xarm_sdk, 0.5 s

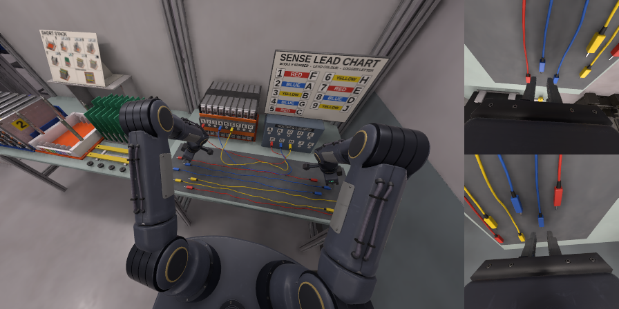R 511 -376 59, 1 -48 -88, 100 1 0, 22. L 509 366 58, 0 49 -87, -100 0 -1, 22. Base. Camera 49 16 718, 63 13 -77, 20 -98 0
right.set_servo_cartesian([511.5, -375.9, 58.7, 179.7, 28.7, 90.4])
right.set_gripper_position(168)
left.set_servo_cartesian([509.0, 365.5, 57.6, -179.7, 29.0, -89.6])
left.set_gripper_position(168)
base.move(0.0, 0.0, 0.0)

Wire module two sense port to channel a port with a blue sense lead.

right.set_servo_cartesian([511.7, -377.6, 40.1, 180.3, 28.8, 90.3])
left.set_servo_cartesian([509.5, 365.6, 39.1, -179.7, 29.0, -89.6])
base.move(0.2, 0.0, 0.0)
